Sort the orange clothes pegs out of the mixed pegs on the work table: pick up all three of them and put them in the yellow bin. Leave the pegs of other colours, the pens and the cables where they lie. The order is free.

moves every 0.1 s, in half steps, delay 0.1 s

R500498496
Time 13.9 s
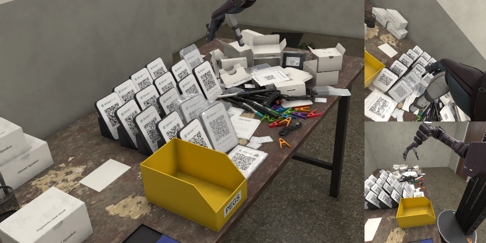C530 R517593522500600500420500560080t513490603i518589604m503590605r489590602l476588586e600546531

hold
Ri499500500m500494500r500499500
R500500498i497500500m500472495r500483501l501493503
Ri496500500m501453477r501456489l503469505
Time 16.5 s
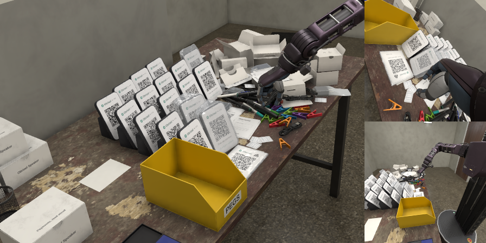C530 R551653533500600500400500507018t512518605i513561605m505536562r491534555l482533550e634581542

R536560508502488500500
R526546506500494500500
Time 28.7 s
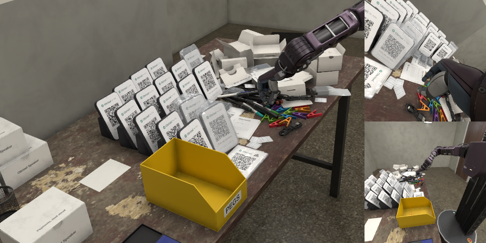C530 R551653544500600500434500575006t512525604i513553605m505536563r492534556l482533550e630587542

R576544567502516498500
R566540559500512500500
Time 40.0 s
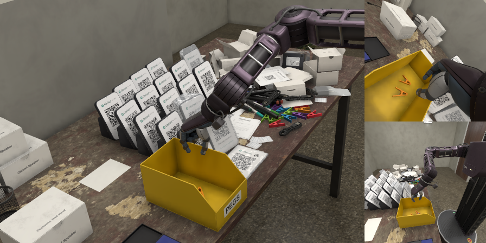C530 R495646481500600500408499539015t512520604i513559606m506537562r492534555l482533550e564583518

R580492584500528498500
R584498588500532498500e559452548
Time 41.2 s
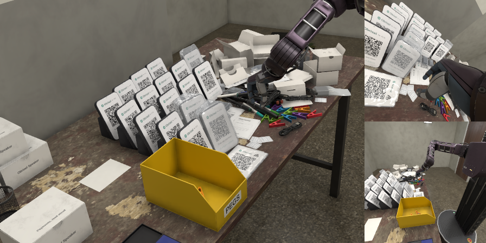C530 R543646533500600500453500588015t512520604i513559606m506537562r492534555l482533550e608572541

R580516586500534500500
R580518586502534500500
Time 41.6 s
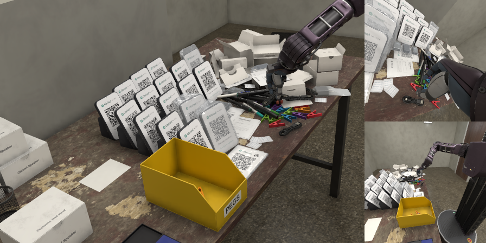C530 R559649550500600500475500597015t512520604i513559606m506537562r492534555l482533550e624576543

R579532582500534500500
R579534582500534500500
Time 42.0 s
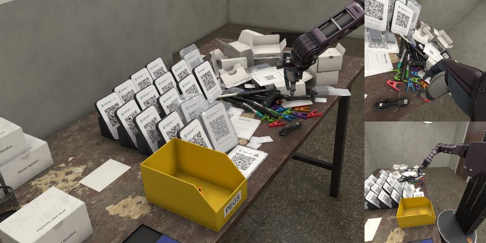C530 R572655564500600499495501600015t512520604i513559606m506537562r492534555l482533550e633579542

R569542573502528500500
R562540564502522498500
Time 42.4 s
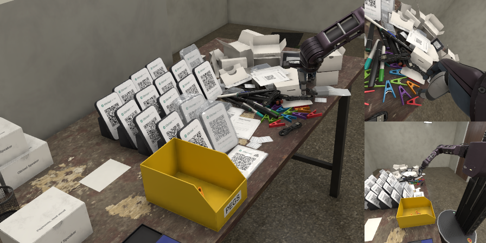C530 R587664579500600500514500599015t512520604i513559606m506537562r492534555l482533550e639584541

R523512522
R508502507502500500500
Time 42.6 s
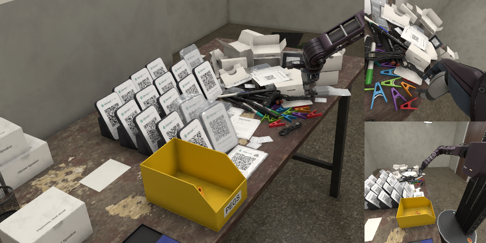C530 R589666582500600499514501599015t512520604i513559606m506537562r492534555l482533550e641586540

hold
hold
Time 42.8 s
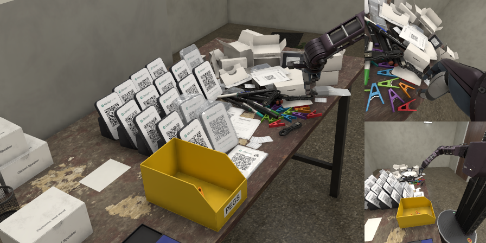C530 R589666582500600500514500599015t512520604i513559606m506537562r492534555l482533550e641586540

hold
R500500498
R498504498
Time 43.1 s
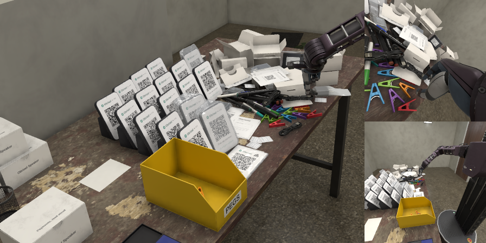C530 R589666582500600500514500599015t512520604i513559606m506537562r492534555l482533550e641586540

R494524498
R490546495
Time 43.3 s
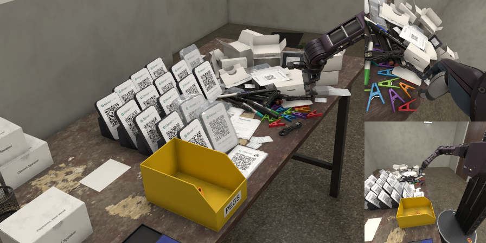C530 R589667582500600500515500599015t512520604i513559606m506537562r492534555l482533550e640587540

R488562495
R490564497500500502500
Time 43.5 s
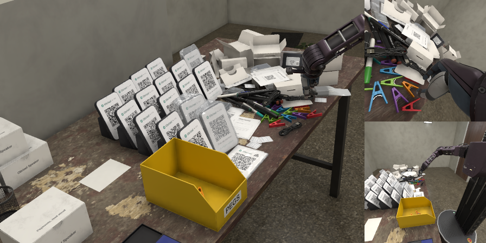C530 R588673582500600500514500599015t512520604i513559606m506537562r492534555l482533550e636589541

R494558498
R496546498
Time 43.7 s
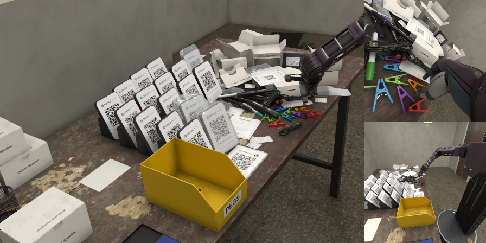C530 R587680582500600500514500599015t512520604i513559606m506537562r492534555l482533550e633592541

R498534498
R500522498
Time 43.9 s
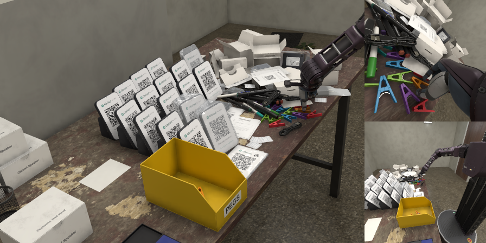C530 R587683582500600500514500599015t512520604i513559606m506537562r492534555l482533550e631594541

R500512498
R500504498
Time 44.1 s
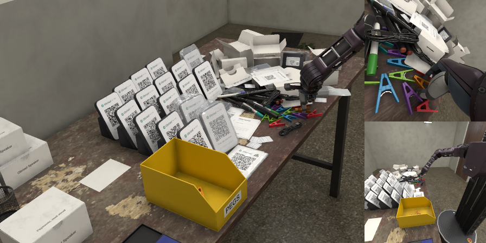C530 R587685582499600500514500599015t512520604i513559605m506537562r492534555l482533550e631595541

R500502498
hold
Rt500505500i500495500
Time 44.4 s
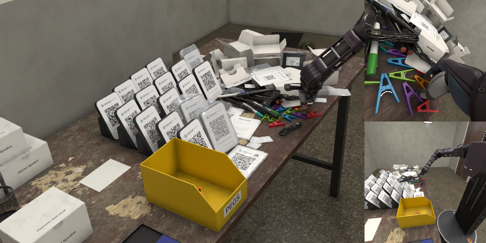C530 R587685582499600500514500599015t512520604i513559605m506537562r492534555l482533550e631595541

hold
Rt500505500i500495500
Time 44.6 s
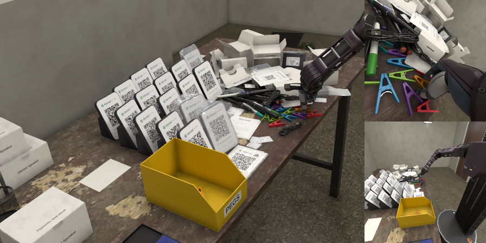C530 R587685582499600500514500599011t512523604i513558606m506537562r492534555l482533550e631595541

Rt500504500i500493500
Rt500504500i500493499
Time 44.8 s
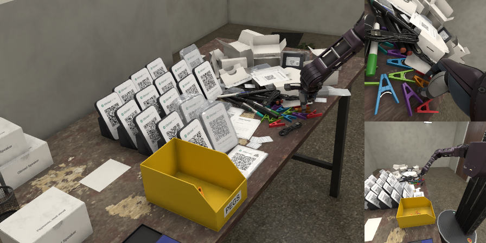C530 R587685582499600501514500599009t512525604i512557606m506537562r492534555l482533550e631595541

Rt500504500i501491499
R500504496t500503499i501493498
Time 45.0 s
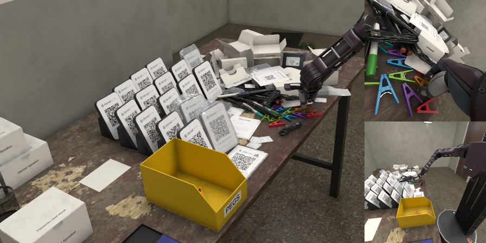C530 R587685582499600501514500599008t512526605i512556606m506537562r492534555l482533550e631595541

Rt501507498i502489497m500500498r500500499l501501499
R500502496t501509497i502488496m500500497r500500498l501500498
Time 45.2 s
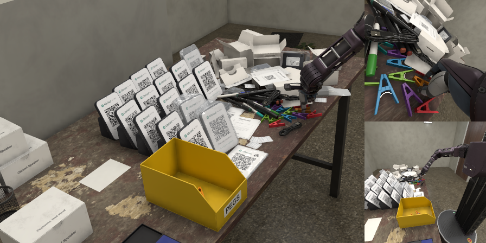C530 R587685582499600501514500599008t512525605i512555606m506537562r492534555l482533550e631595541

R500496496t501510497i502488497
R500486496m500500497r500500498l501500498
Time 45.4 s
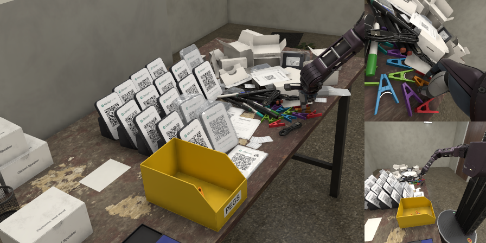C530 R587685582499600500514500599007t513526604i513554606m506537560r492534553l482533548e631595541

R500472498t501508498i501491498r500500498l501500498
R498460498t501505499i501494499m500500497r500500498
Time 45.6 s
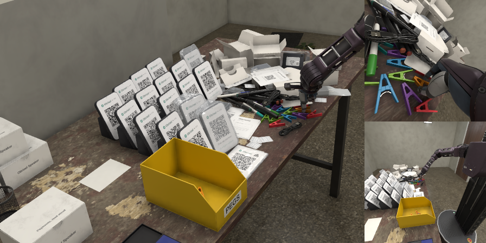C530 R587684582500600500514500599007t512526604i513553606m506537558r492534553l483533548e631594541

R498452498r500500498l500500498
R500450498
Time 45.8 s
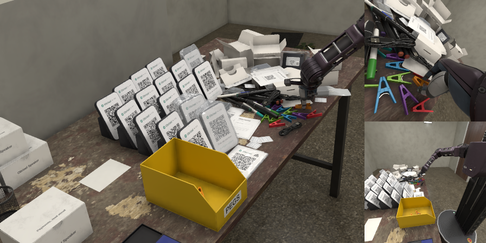C530 R587678582499600500514500599007t513525605i513554606m506537557r492534551l483533546e634591541

R500464498l499501499
hold
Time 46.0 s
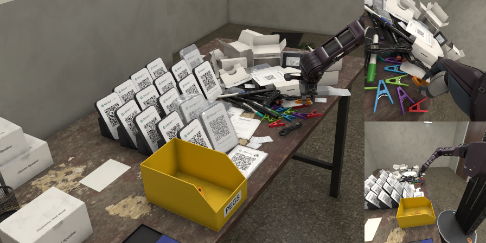C530 R587674582499600500515500599007t513525605i513554606m506537556r492534550l482533545e636590541

hold
R500500498
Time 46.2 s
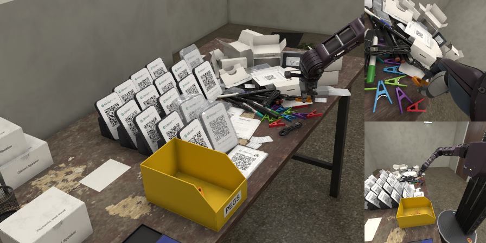C530 R587674582499600500514500599007t513525605i513554606m506537556r492534550l482534545e636590541

hold
R493490487
R476474468e492484503
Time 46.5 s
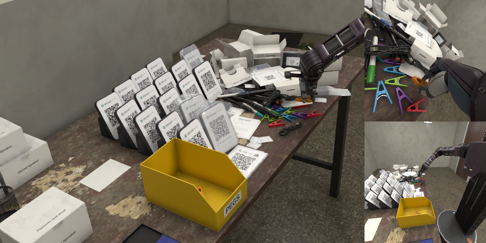C530 R587674582500600500514500599007t513525605i513554606m506537556r492534550l482534545e636589541

R460456447500496500500e492480503
R447442430500488500500
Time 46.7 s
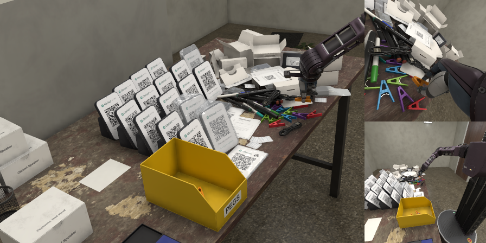C530 R586672580499600500514500599007t513525605i513554606m506537556r492534550l482534545e636589541

R439438420500478500500
R436438415500470500500t501508498i501493498m500500501
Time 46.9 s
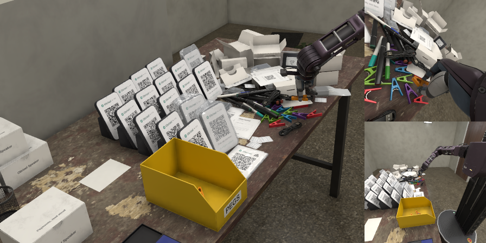C530 R579665572499600500510500600007t513525605i513554606m506537556r492534550l482534545e635586541

R432442413500464500500t501509498i501492498m499500500r499501499
R430446411500462500500t501510497i501491497m500500499l500500499
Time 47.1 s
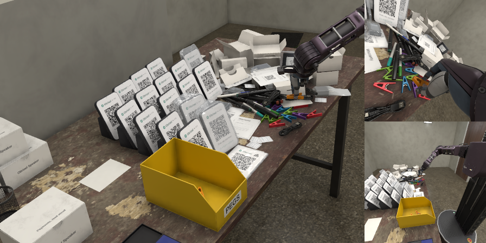C530 R573659563499600500499500600007t513525605i513554606m506537556r492534550l482534545e634584542

R428452407500462500500i501490497m500500498r500501498l500501499
R428458407500462498500t501511497m500500498l500501498
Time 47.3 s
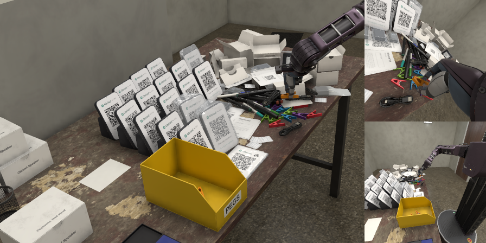C530 R566654555499600500486500599007t513526605i513554606m505537556r491535550l482534545e630583542

R426464407500462500500t501510497m500500498r500501498
R426470405500462500500t501507498i501493498
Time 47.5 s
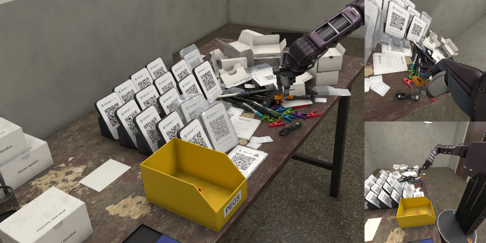C530 R561651548500600501476499597007t513526604i513554606m506537555r492535549l482535544e627582543

R425476401498464500500t501505499i501494499m500500501r500500501l501500501
R425482401498464500500m500500502l501499502e393434487
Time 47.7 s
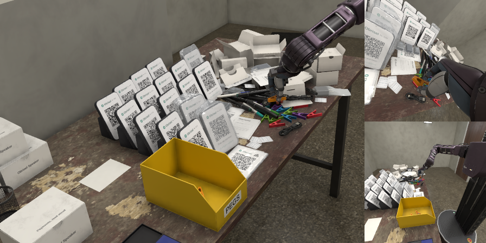C530 R553648539499600501464499593007t513526604i513554606m505537554r492536548l481535543e621581543

R423486401500462500500i500494498r500499502e381420476
R426490405502464500500m500500502e392438471
